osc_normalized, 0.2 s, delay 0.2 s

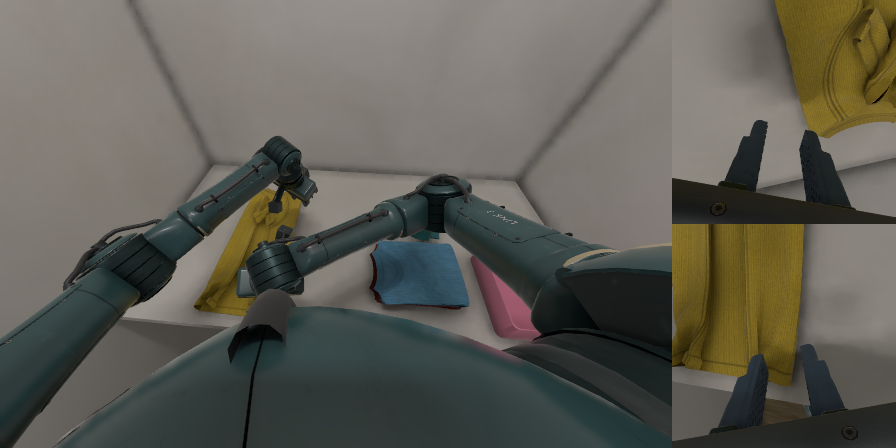R 340 70 856, 35 20 -92, -8 -97 -25, 30. L 586 -34 875, 37 -12 -92, 71 68 19, 30. Base. Head -14 50. Camera 104 -19 1323, 62 -16 -77, -24 -97 0

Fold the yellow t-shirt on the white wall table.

[-0.017, 0.006, 0.000, -0.058, 0.001, 0.151, 0.41, -0.077, 0.231, -0.001, 0.044, 0.036, -0.103, 0.41, 0.000, 0.000, 0.000, 0.000, 0.000]
